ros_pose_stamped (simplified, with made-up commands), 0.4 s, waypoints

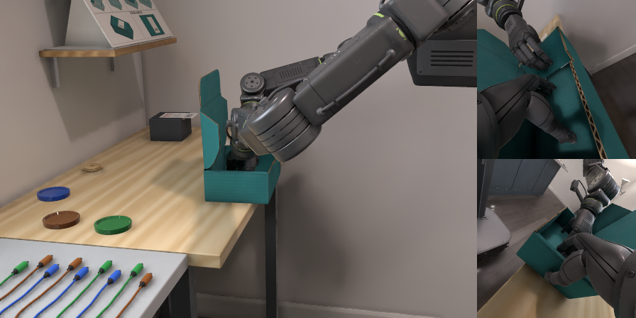R 510 -149 821, -3 10 -99, -26 96 10, 38, tips 13 20 105, 18 69 105, 3 71 105, -10 66 102, -24 57 92. L 489 -23 793, 6 0 -100, -47 88 -3, 81, tips 12 11 102, 18 -89 104, 4 -90 105, -11 -90 102, -24 -88 86. Base. Camera 20 1153 1221, 37 -89 -28, -93 -37 -3
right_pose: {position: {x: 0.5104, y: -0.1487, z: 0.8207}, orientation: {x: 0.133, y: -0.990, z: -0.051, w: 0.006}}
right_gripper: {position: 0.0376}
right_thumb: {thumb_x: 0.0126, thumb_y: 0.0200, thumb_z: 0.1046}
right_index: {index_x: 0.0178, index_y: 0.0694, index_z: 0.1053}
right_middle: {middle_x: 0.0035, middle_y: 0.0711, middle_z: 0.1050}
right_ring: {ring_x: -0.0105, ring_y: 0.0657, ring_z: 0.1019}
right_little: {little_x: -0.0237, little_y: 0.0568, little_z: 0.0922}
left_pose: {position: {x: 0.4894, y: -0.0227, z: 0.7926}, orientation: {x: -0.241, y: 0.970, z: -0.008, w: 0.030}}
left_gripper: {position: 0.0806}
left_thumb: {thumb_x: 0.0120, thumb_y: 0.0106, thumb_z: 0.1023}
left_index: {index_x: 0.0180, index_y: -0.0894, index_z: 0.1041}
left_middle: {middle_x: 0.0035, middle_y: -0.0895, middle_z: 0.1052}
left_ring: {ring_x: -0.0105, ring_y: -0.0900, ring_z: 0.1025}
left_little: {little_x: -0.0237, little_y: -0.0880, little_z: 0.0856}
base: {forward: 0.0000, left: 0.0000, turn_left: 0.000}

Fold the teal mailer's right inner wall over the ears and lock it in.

right_pose: {position: {x: 0.5118, y: -0.1534, z: 0.8160}, orientation: {x: 0.135, y: -0.985, z: -0.106, w: 0.011}}
right_gripper: {position: 0.0316}
right_thumb: {thumb_x: 0.0126, thumb_y: 0.0252, thumb_z: 0.1046}
right_index: {index_x: 0.0178, index_y: 0.0684, index_z: 0.1053}
right_middle: {middle_x: 0.0035, middle_y: 0.0713, middle_z: 0.1051}
right_ring: {ring_x: -0.0104, ring_y: 0.0655, ring_z: 0.1020}
right_little: {little_x: -0.0226, little_y: 0.0569, little_z: 0.0921}
left_pose: {position: {x: 0.4882, y: -0.0208, z: 0.7822}, orientation: {x: -0.238, y: 0.971, z: -0.001, w: 0.027}}
left_gripper: {position: 0.0729}
left_thumb: {thumb_x: 0.0105, thumb_y: 0.0056, thumb_z: 0.1033}
left_index: {index_x: 0.0180, index_y: -0.0895, index_z: 0.1045}
left_middle: {middle_x: 0.0048, middle_y: -0.0806, middle_z: 0.1065}
left_ring: {ring_x: -0.0105, ring_y: -0.0901, ring_z: 0.1024}
left_little: {little_x: -0.0237, little_y: -0.0882, little_z: 0.0858}
base: {forward: 0.0000, left: 0.0001, turn_left: 0.000}
